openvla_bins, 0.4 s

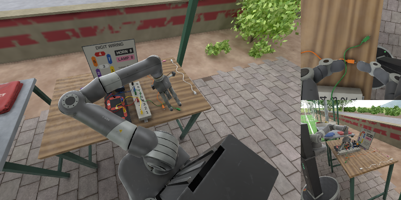R 112 -37 813, 35 52 78, 38 68 -62, 25, tips 0 -25 158, 30 125 157, 0 23 160, -30 125 157. Base. Head -41 53. Camera 1559, 0 -60 -80

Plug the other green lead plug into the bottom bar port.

172 165 146 136 215 148 41 128 128 128 128 128 128 128 128 128 128 128 128 128 128 128 128 128
